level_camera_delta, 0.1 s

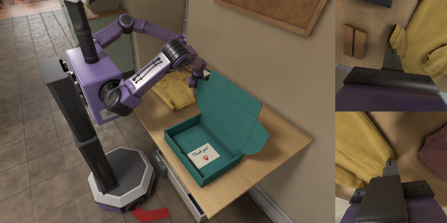R 168 763 912, 0 100 0, 100 0 -1, 2. L 80 740 1161, 3 100 2, -74 4 -67, 3. Base. Camera 795, 0 71 71, 100 0 0

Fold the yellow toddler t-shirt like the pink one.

R493494495500483500498 L481479488502506497497 B500500500
